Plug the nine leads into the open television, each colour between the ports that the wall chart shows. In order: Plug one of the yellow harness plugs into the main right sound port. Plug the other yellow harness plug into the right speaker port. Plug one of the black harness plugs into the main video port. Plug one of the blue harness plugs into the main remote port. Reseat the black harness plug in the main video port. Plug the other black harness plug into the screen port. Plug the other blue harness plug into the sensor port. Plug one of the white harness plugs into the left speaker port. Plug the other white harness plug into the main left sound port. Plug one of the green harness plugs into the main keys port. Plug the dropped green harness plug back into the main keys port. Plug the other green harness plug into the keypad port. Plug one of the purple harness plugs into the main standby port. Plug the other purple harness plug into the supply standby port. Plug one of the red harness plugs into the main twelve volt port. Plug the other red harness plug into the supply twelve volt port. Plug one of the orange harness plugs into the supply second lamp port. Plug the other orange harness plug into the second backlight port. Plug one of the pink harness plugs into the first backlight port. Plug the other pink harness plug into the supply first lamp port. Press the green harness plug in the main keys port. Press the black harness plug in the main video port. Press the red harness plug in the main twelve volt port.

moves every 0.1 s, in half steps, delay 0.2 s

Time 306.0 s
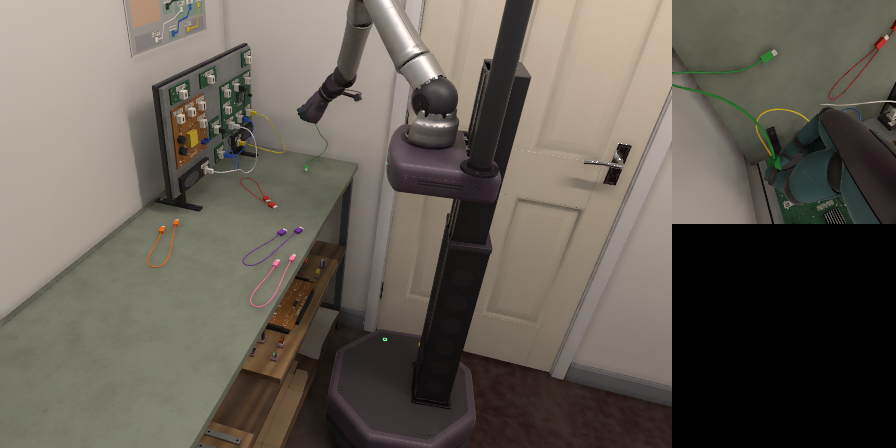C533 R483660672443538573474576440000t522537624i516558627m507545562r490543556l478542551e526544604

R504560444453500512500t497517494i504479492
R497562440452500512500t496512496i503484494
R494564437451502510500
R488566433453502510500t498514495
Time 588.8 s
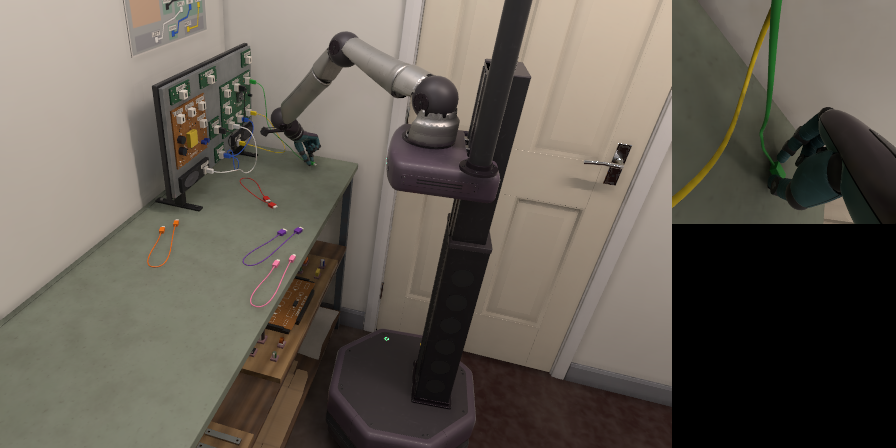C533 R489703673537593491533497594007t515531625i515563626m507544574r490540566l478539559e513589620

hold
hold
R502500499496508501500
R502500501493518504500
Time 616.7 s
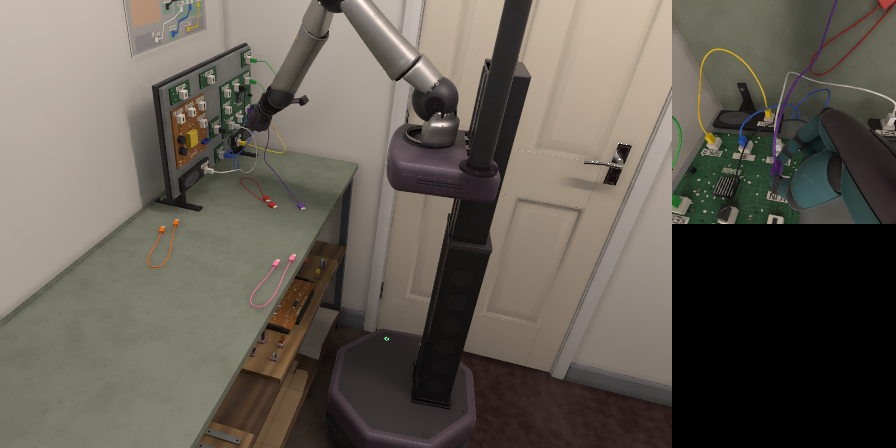C533 R439648640445503583494600493004t514533624i516559626m507545562r490543556l478542551e503545567

R459508516
R474504510t502513496
hold
R497500503
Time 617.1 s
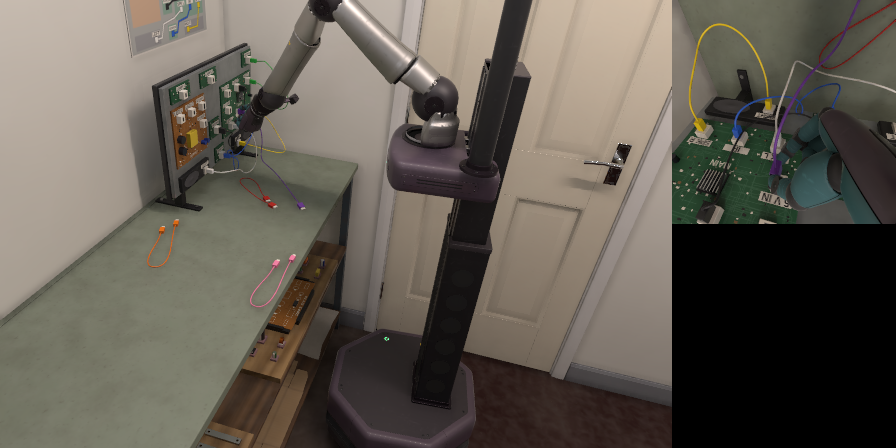C533 R431650644441502580497600495005t515532624i516559626m507545562r490544555l478542550e499550567

hold
hold
hold
R501500502501498496500
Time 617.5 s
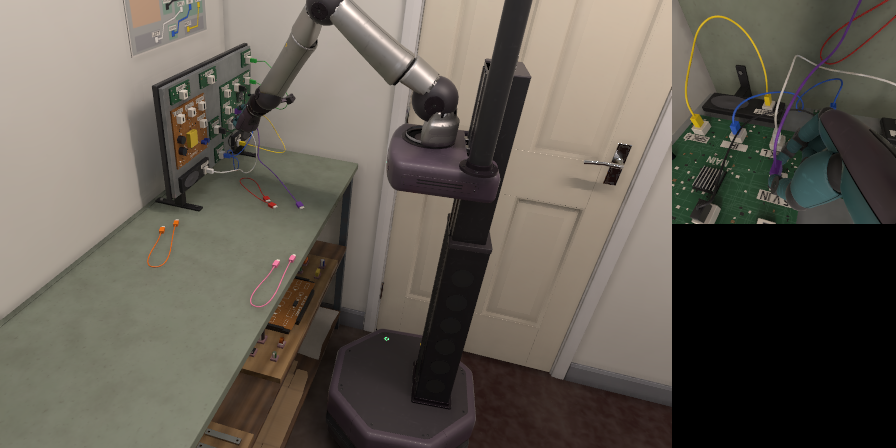C533 R430651644440502580497600495005t515532624i516560626m507545562r490544555l478542550e499551567

R496500501502498493500
R492498502502498493500
R490498501
R492498502
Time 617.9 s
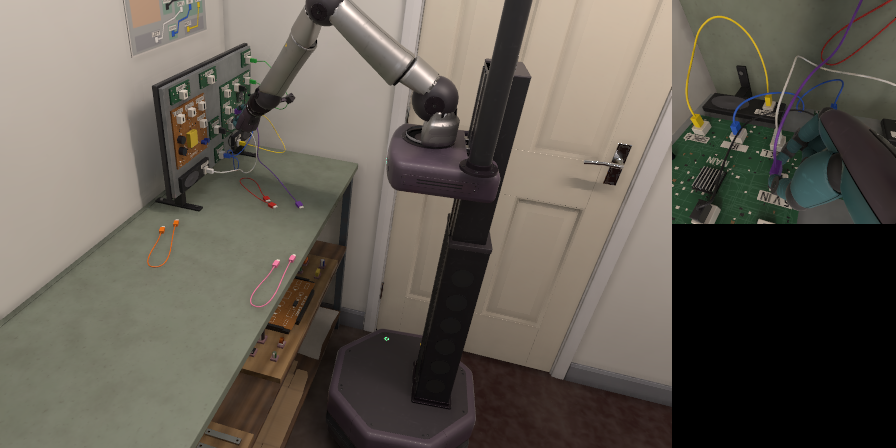C533 R430651645440503580500600496005t515532624i516560626m507545562r490544555l478542550e497552565

R494500502
R495498504501500498500
R493498504503500495500
R491496505502500493500t501514495i502486495
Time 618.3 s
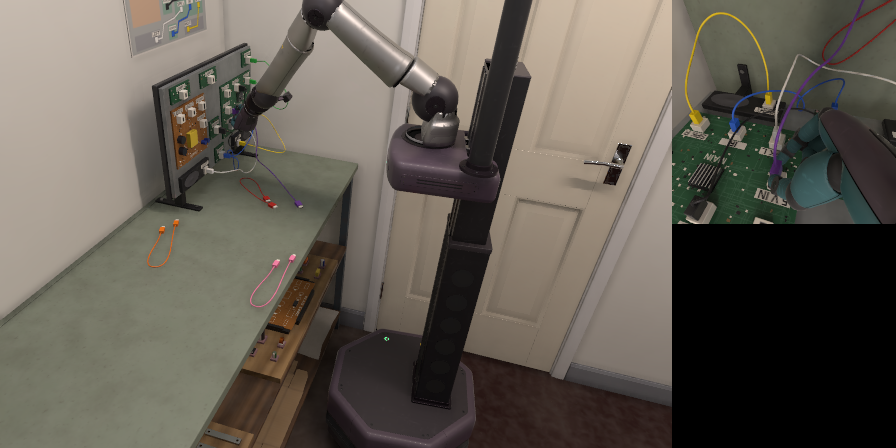C533 R428651645440504580501600496005t515532624i516560626m507545562r490544555l478542550e496553563

R489496505502500493500t501517495i503483494
R487496506t501519493i504481492
R485496506503498495500t501522492i504479491
R485496506t501525491i503477490
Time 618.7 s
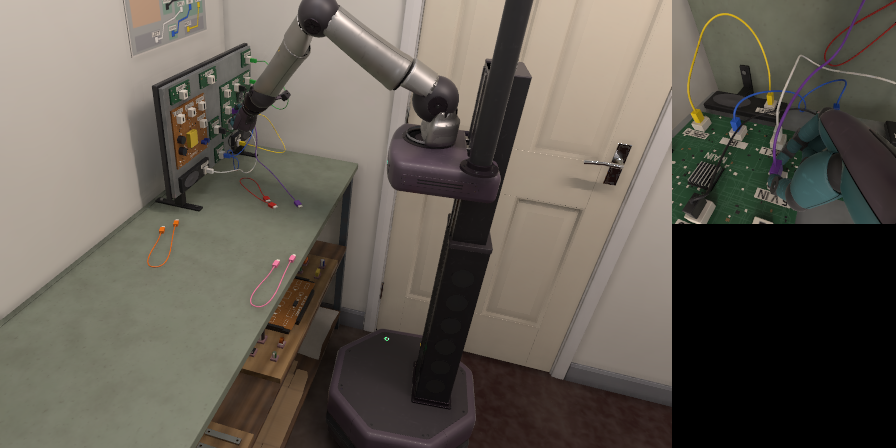C533 R428651645440505580505600497005t516532624i516559626m507545562r490544555l478542550e493558555

Rt501527489i502475489
hold
hold
hold
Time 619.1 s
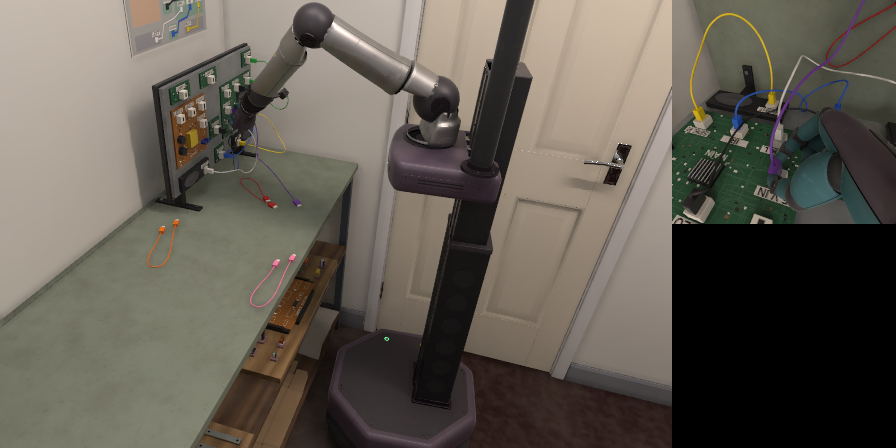C533 R427650645440506580507600498004t516532624i517559625m507545562r490544555l478542550e491561550

hold
R497502503501504502500i505473488
R496500501503506503500
R492498500
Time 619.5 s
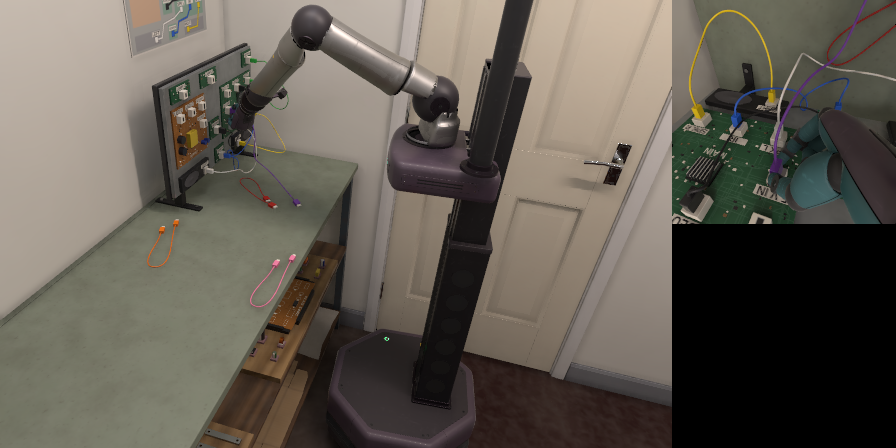C533 R426651646440506580507600498004t516533624i516560626m507545562r490544555l478542550e491562549

hold
R492498502t500525490
R491498505
hold
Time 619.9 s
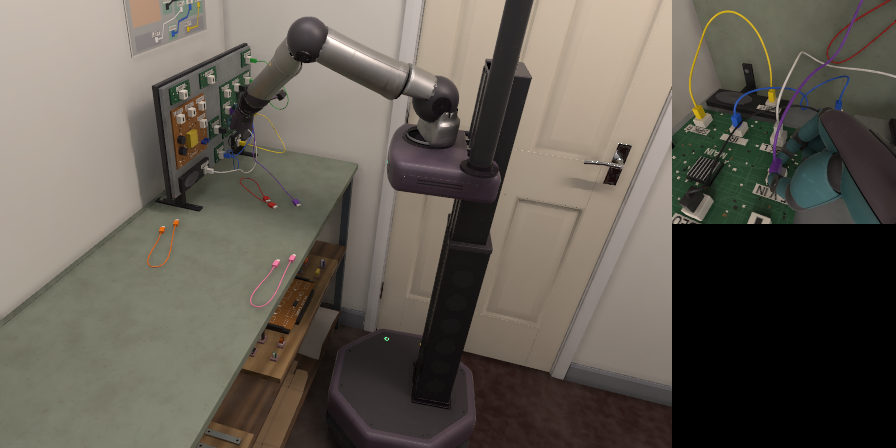C533 R426651645442504581506600499004t517533624i516560626m507545562r490544555l478542550e489568542

R489496505
hold
hold
hold
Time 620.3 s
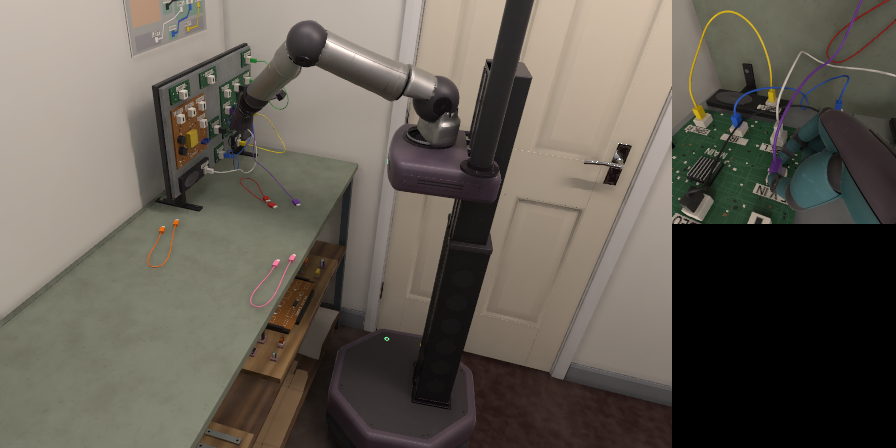C533 R426651645442504582506600499004t517533624i516560626m507545562r490544555l478542550e488569541

hold
R497498503
R504498501
Rt498525490
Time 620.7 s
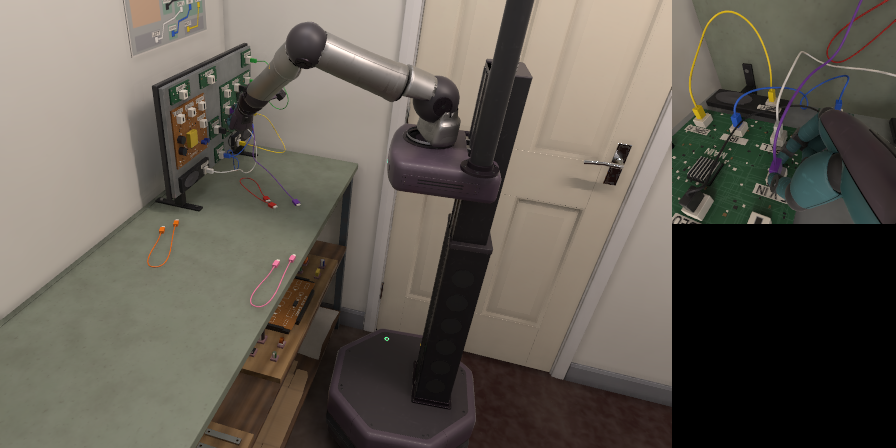C533 R426651645442504582506600499004t517533624i516560626m507545562r490544555l478542550e488569541

Rt499519493i503479491
Rt500507498i501493498
R499498502t501499500i500501500
Rt501497500i500503500
